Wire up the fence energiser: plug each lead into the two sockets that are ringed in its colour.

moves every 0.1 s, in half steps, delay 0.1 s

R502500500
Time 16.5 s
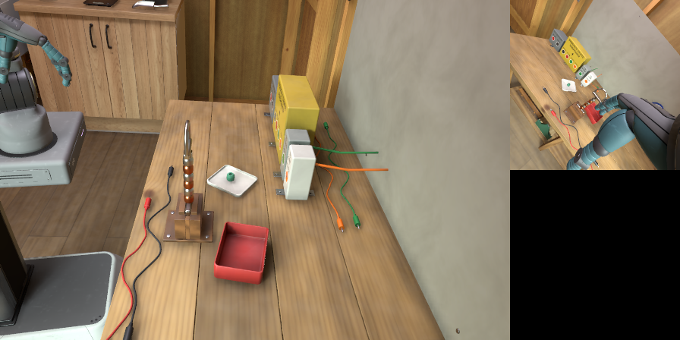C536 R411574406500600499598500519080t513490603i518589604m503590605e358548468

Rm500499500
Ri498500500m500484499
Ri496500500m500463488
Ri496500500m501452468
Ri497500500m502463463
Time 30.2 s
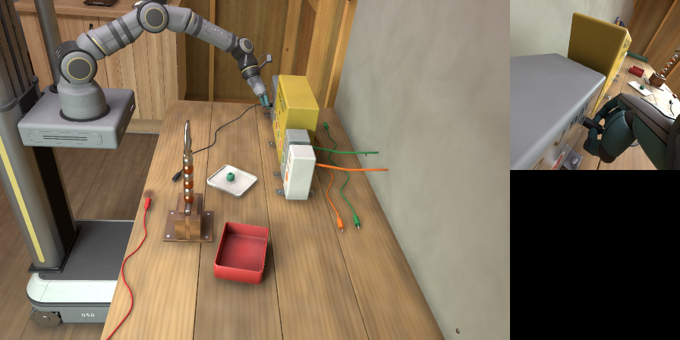C536 R524651551544590504509500400002t513528589i515548592m505538552e429584552

Rt500504498i501496498
R494498498t499500500i499500500
Rt498499499i498501499
Rt499499499i499501499
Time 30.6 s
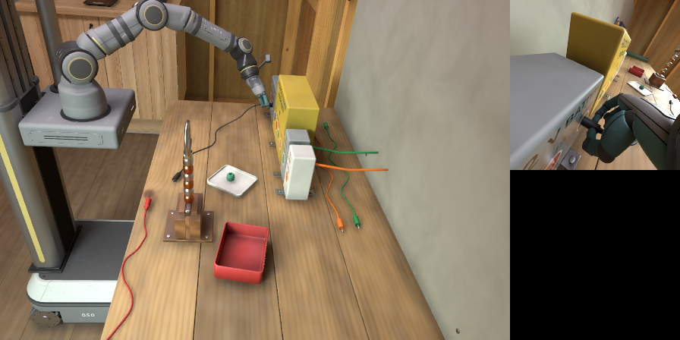C536 R524651551544590504510500400004t514527590i516550593m505538552e428582552

Rt499498499i500502499
Rt499495501i499506500m500500502
Rt500494501i499507499m500499505
Rt501497501i499504500
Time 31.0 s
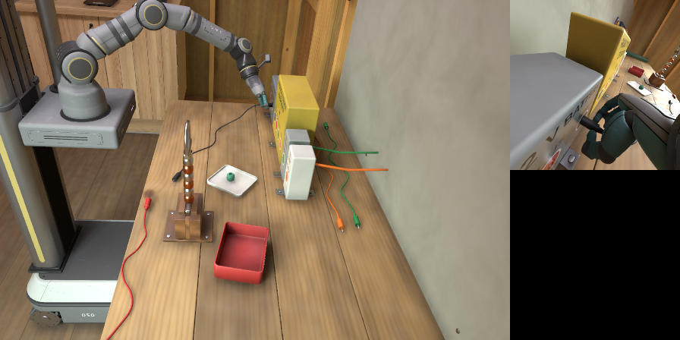C536 R523651551544590504510500400010t513523590i515554592m505538553e428582552

Rt502501500m500500505
Rm500500505
Rm500500505
R500498498
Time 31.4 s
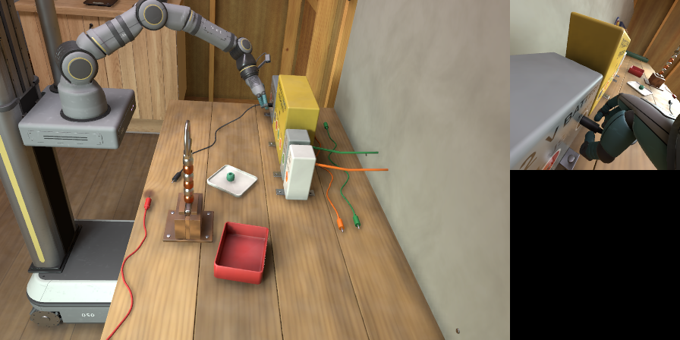C536 R523651551544590504510500400011t514523590i514556592m505537560e428582552

hold
hold
R490482496t500498500i500502499
R476466493500502500500
R441450482500508500500t500498500i500502500
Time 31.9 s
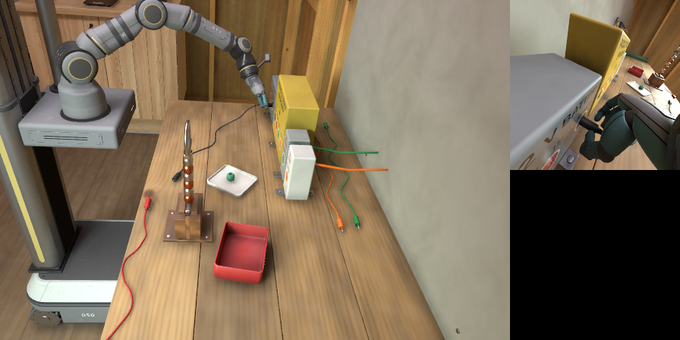C536 R523650551544590504510500400012t514522590i514557591m505537562e428582552

R409450466500518498500
R400466436500538496500
R407488408500558496500
R420506387500572496500e491478482
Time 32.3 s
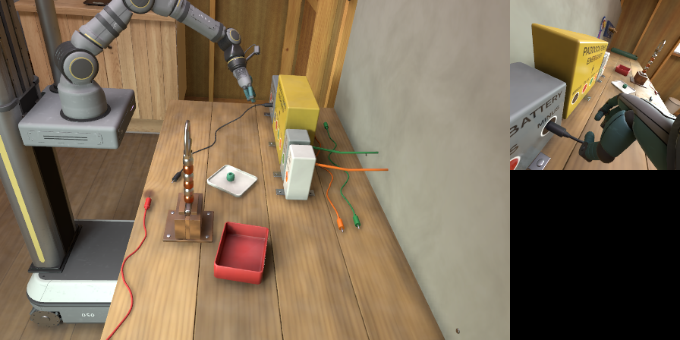C536 R510643545546589499498500400014t514521590i514559592m505537562e420571551

R427514379498580494500
R431514373496582494500
R433514375496582494500
R435514375496582496500
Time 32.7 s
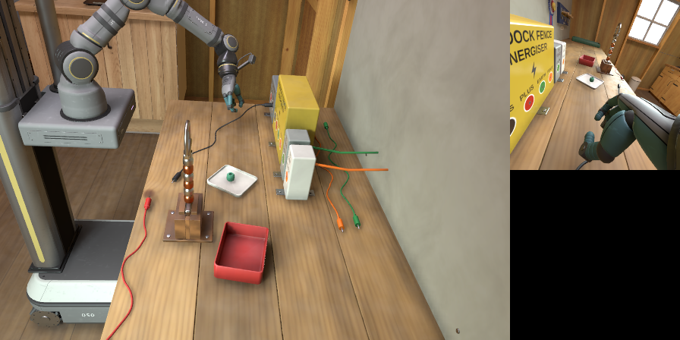C536 R498645526544587480457500410014t514521590i514559592m505537562e418568548

R435514375496582496500
R435516375494582496500
R437516375494582496500e535528483
R437516375492582496500e538540493
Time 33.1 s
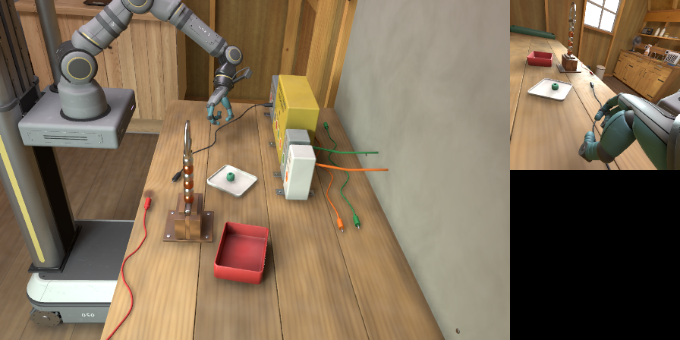C536 R486648506533586460422500437014t514521590i514559592m505537562e422569545

R439514376492582498500e542550496
R439514376492582498500e549558488
R439514376494580498500e553564474
R441514376494578500500e556570460
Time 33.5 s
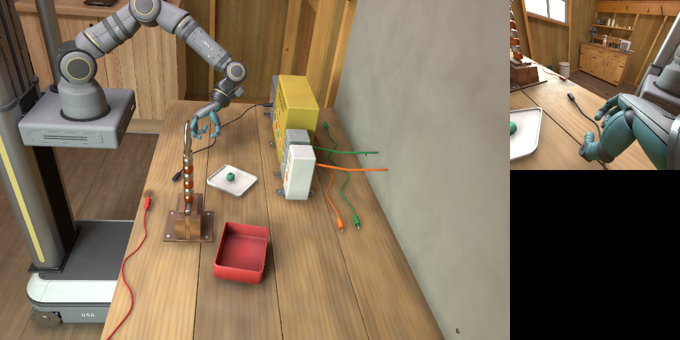C536 R475650486512583446402500478014t514521590i514559592m505537562e428576543

R443514382494576500500e554574448
R454512402494562500500e546566448
R465510427496546500500e532552455
R480504457496528500500
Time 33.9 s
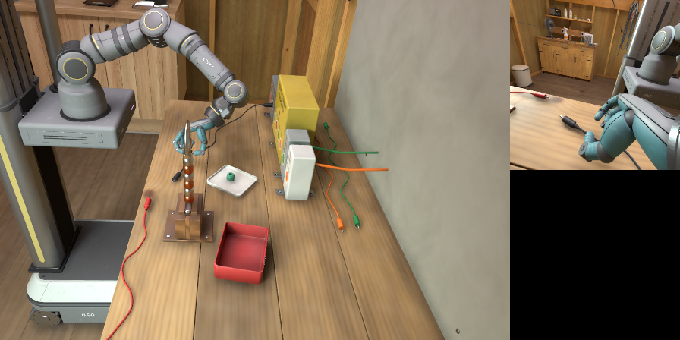C536 R466652468490582443402500518014t514521590i514559592m505537562e437587536

R489502478
hold
R498500498500500500500
hold
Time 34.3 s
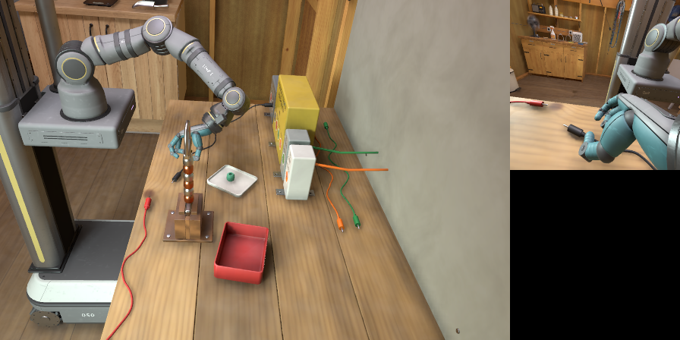C536 R463653464485581443404500527014t514521590i514559592m505537562e439591532

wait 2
R496506490e504512502
R491514480500502500500e508524500
R483528465e514540499
R480540459502504502500e514544489
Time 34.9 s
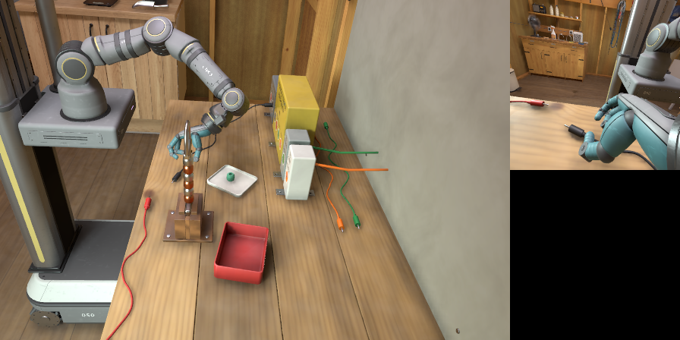C536 R463654463485581443404500526014t514521590i514559592m505537562e439593532

R483544465e510538488
R489542478t500502500i500497500
R494534490500500500500t500505500i500495500
R498524498
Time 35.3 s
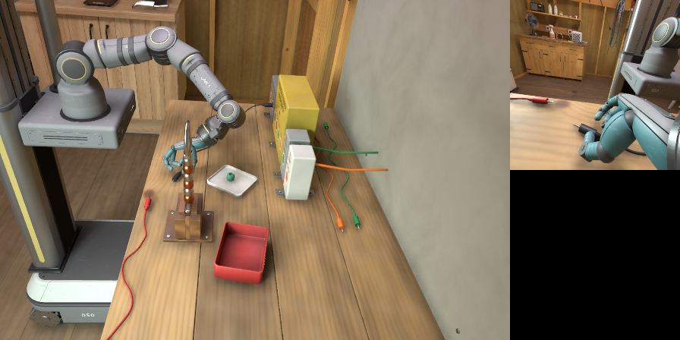C536 R460660458483581444404499528014t514521590i514558592m505537562e441599531

R500514500i500495500
Ri500495500
Rt500501500i500495500
Rt500497500i501495500
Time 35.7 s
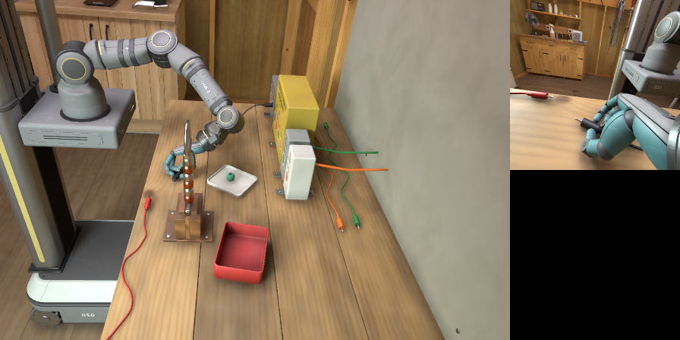C536 R460663457483581444404499528006t514526590i515552592m505537562e442600530

Ri501495500
Rt501502499i501497498
R500490500t501509497i501495496m500500497
R500470502500498500500t501513495i501492494
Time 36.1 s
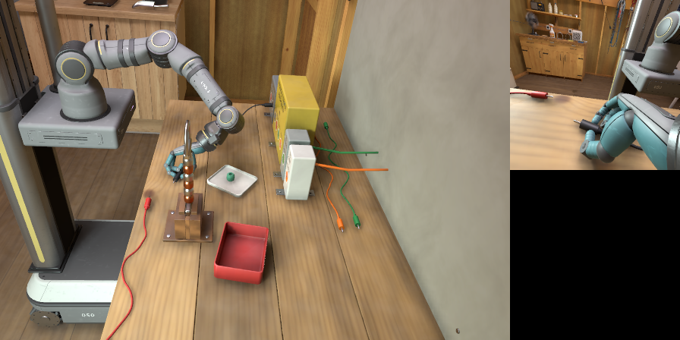C536 R460663457483581444404499528006t514524590i516548592m505537562e442600530

R507452520500486500500
R520446551502466498500t501510496i502492496m500500497
R533452583502446498500t501506498i501495498
R540462602504434500500t501504498i501496498m500500497
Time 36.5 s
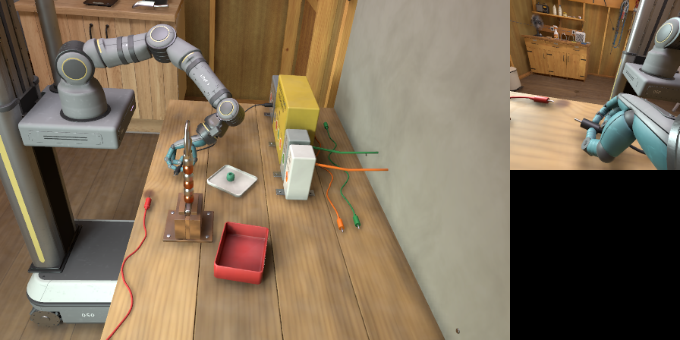C536 R461658460487581443402500522003t515527590i515548591m506537559e440596535

R542470610504428500500m500500497
R544476612504426502500
R544478612504426502500t501506498i501494498m500500498
R546480612504426502500t500505498i500496498m500500498
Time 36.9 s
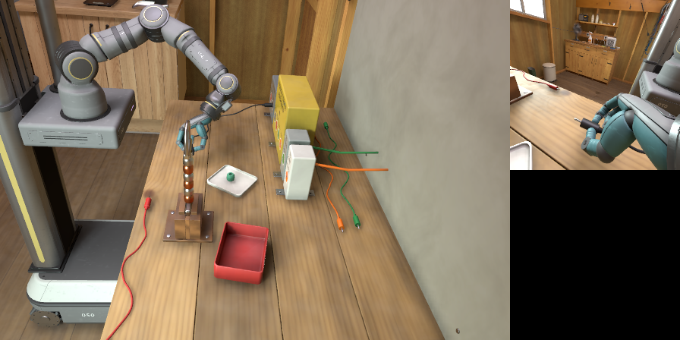C536 R469652477509582444401500484003t515527590i516548591m506537555e431587552

R548482610504426502500t501506498i501495497
R552484606504426502500t501507497i501493496m500501498
R558488600504426502500t501508497i502492496
R568492595504426502500t500505498i500496498
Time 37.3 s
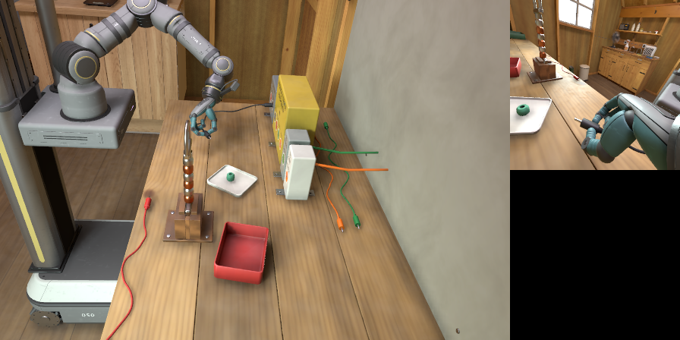C536 R477649495530584454416500446003t515527590i516548591m506537553e419581563

R577498589504426502500
R585502583504426504500
R589504579502426504500i501495497
R593506576502426504500t501506498i501494497
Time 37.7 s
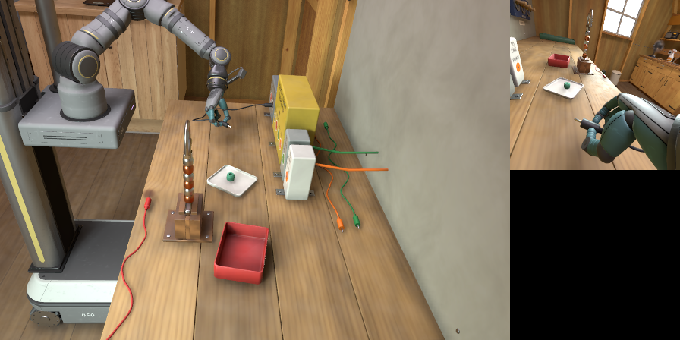C536 R490649510544585471444500417004t515527590i515548592m506538552e413578567

R595506576502424502500t501508497i501493496
R595506576502424502500t501509496i501492495
R590508565502434502500t501510496i502491495
R578512549502452502500t501511495i502490494
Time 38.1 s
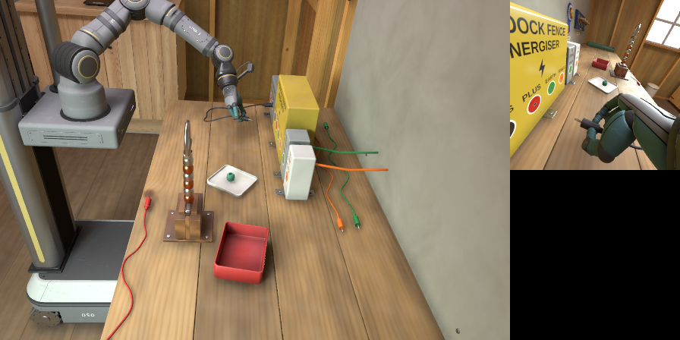C536 R505650523550586491483500402003t515527590i515548591m506538552e414578566

R559514528502472502500
R536510513500486500500i502489494
Rt502510496i502490495
Rt501506498i501493497
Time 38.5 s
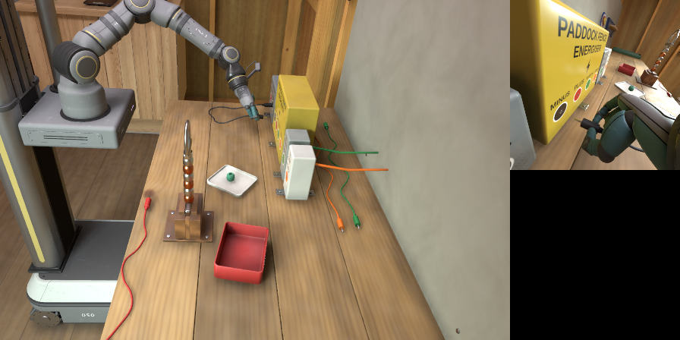C536 R516652529549587502504500400003t515527590i516548592m506538552e418580564

Rt501505498i499494497
hold
hold
hold
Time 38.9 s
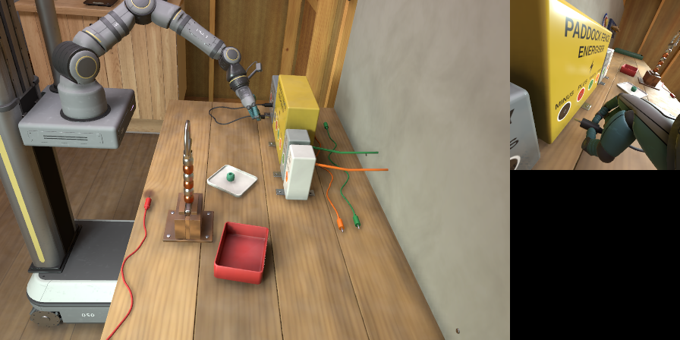C536 R516652530550587502505500400003t515527590i515548592m506538552e418580564

R506498498500504500500
R512498498500506502500
R518498499500510502500
R522498497500510502500
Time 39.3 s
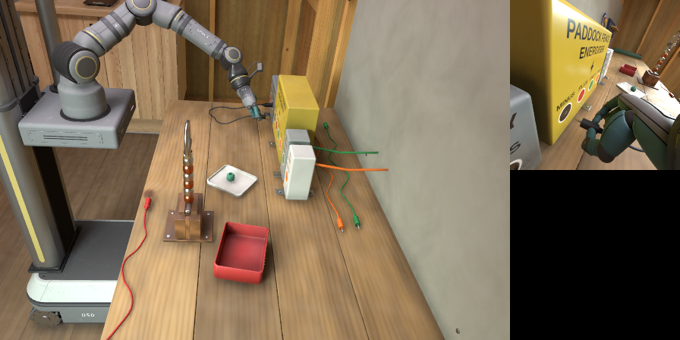C536 R517652530550587501503500400003t515527590i515548592m506538552e419581564

R522496499502508502500
R520498499
R516498501
R514500499
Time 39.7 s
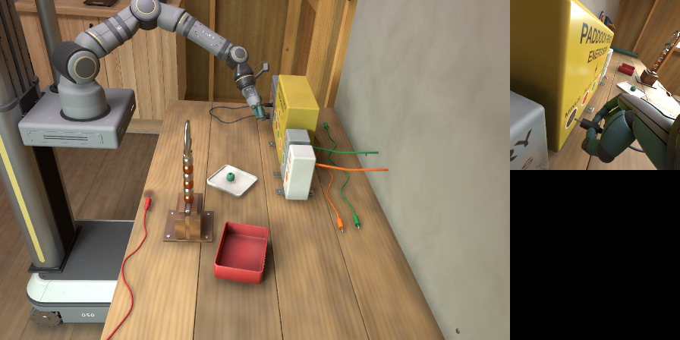C536 R521651530549587500499500400003t515527590i515548592m506538552e422583562

R510500498
hold
Rt502507497
R506500500t502508497i501493496
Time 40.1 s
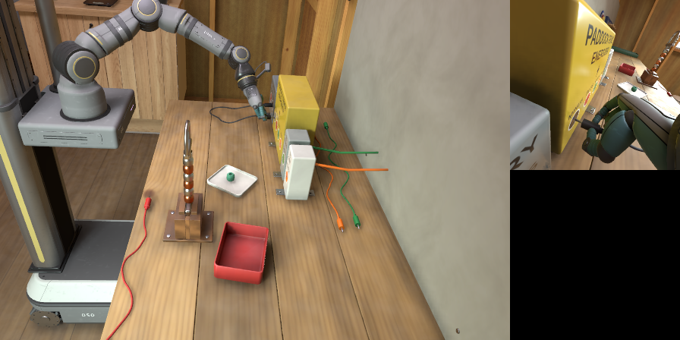C536 R522651529549587500499500400003t514527590i515548592m506538552e424584561

Rt502509497i501491496
Rt502510496i502490495
Rt503511495i502489494
R504500498t503512495
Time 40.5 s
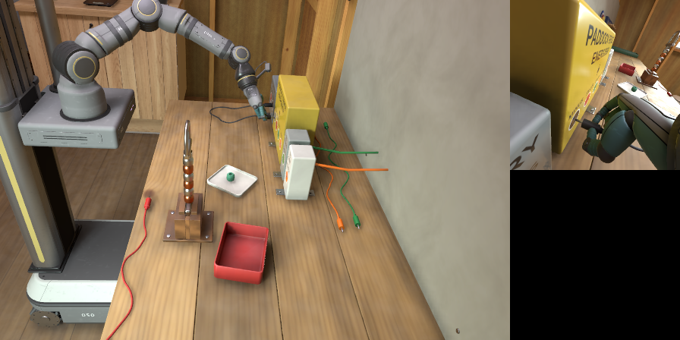C536 R522651530549587500499500400003t514527590i515548592m506538552e424584561

R500500498
R494500500i499488493
R488498500
R486498497t504511494
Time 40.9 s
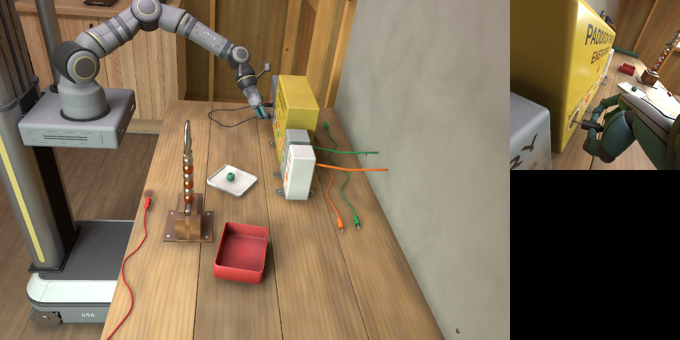C536 R521651530549587500499501400003t514527590i517548592m506538552e423584561

Rt503507496i502493496
Rt502505497i501495497
Rt501505498
hold
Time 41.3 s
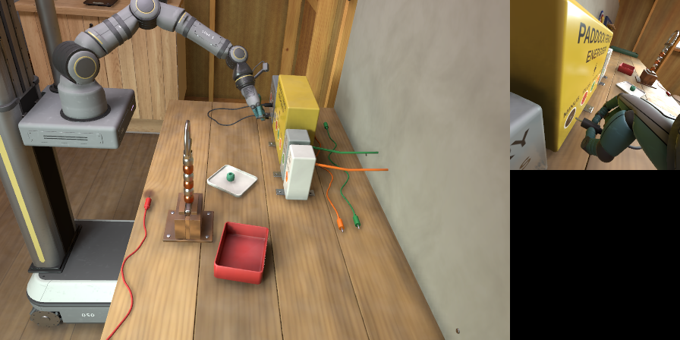C536 R520651529549587500499500400003t516527590i515548592m506538552e422583562

hold
hold
hold
R502500498500492500500
R506500498500486500500
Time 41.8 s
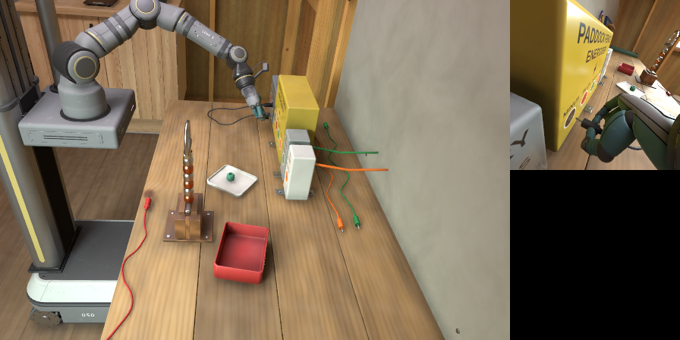C536 R520651529549587500499500400003t516527590i515548592m506538552e422583562

R510500498500486500500
R512498498
R514500499
R512500498
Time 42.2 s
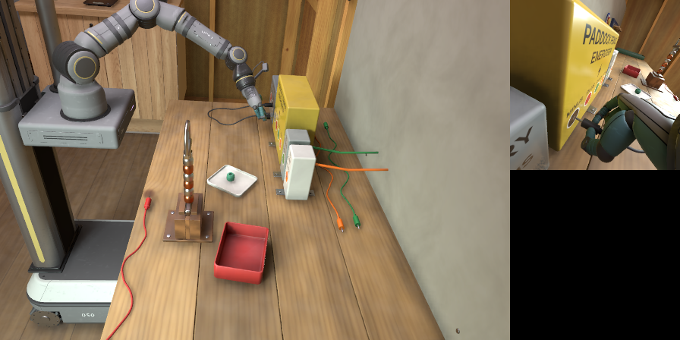C536 R521651529549587503505500400003t516527590i515548592m506538552e422582561

R510500498
Rt501507498i501493497
R506500500t502508497i502492496
Rt502509496i502491495
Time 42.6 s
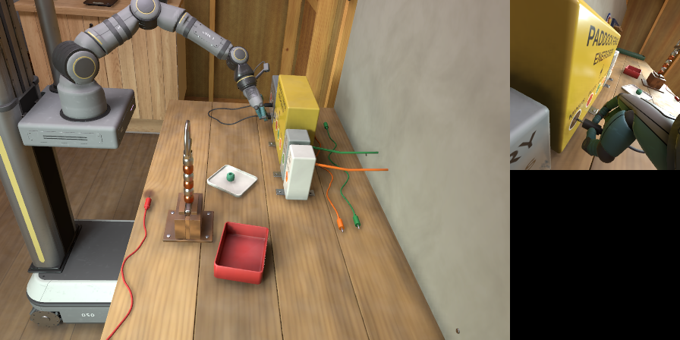C536 R522651529549587503506500400003t514527590i515548592m506538552e423583561

Rt503510496i502490495
Rt503511495i502489493
Ri502488493
R500500500
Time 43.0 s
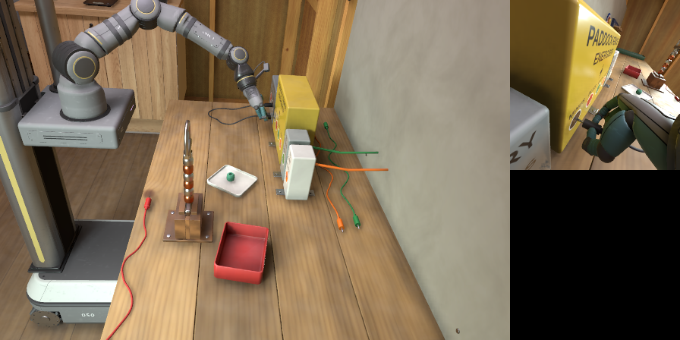C536 R522651529549587503505500400003t514527590i515548592m506538552e423583561

R496500498
R490500498
R488500498
Rt501508497i502492496
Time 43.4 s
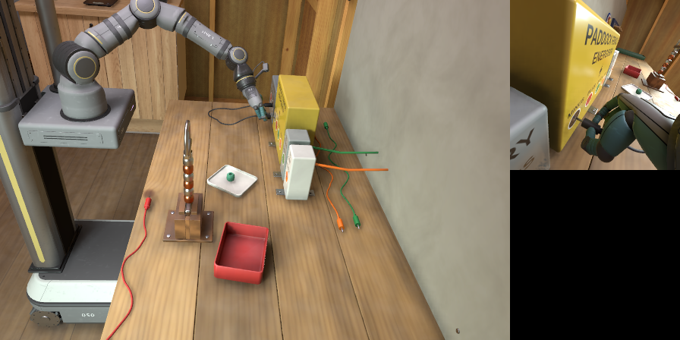C536 R521651529549587503506500400003t516527590i515548592m506538552e422582561

Rt500505498i501495497
hold
hold
hold
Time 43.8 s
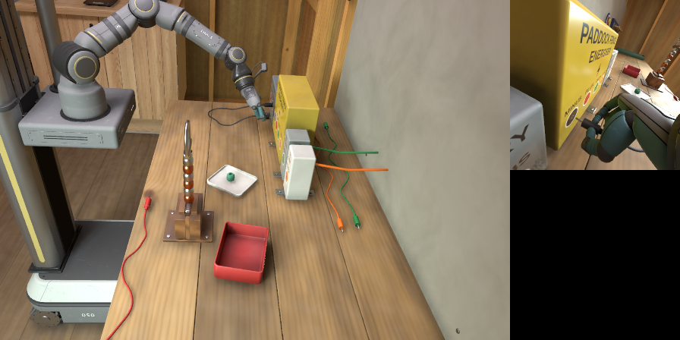C536 R520651529549587503506500400003t515527590i515548592m506538552e422582562

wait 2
R500498500500502502500
R500498500500506506500
R502498500500508510500
R504500498498510512500
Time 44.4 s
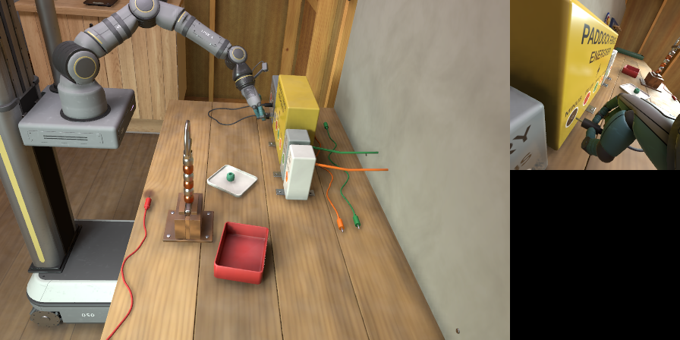C536 R520651529547588502504500400003t515527590i515548592m506538552e422582561

R504500498499510514500
R504500498500510512500
R506498500
R508500498
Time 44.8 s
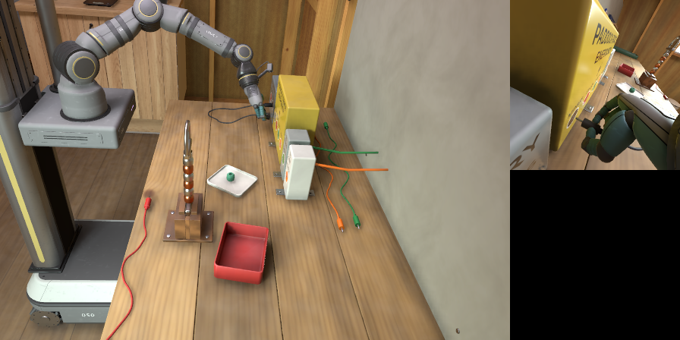C536 R521651529541591499499500400003t515527590i515548592m506538552e425584559

R510500500500502502500
R510500500
hold
Rt501506498i501493497
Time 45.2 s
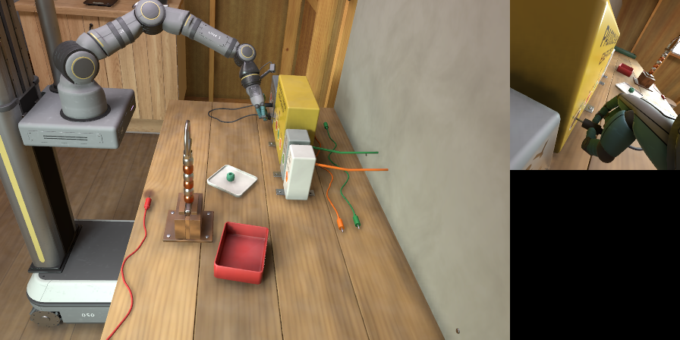C536 R522651529540592499497500400003t515527590i515548592m506538552e427586558

Rt502507498i502492496
R504500498t502509497i502491495
Rt502510496i502490494
Rt502511495i502488493
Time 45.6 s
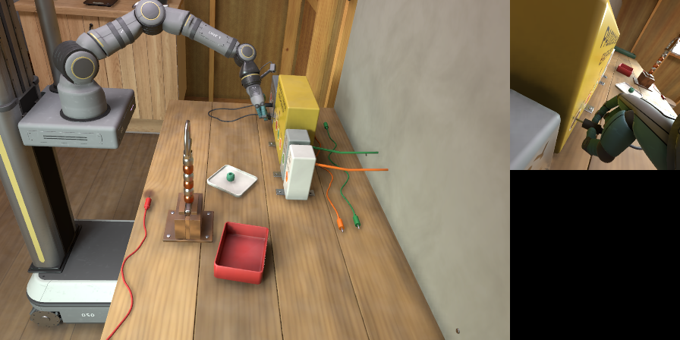C536 R522651529540592499497500400003t515527590i516549592m506538552e427586558

hold
hold
R498500500
R494502500
R490500500
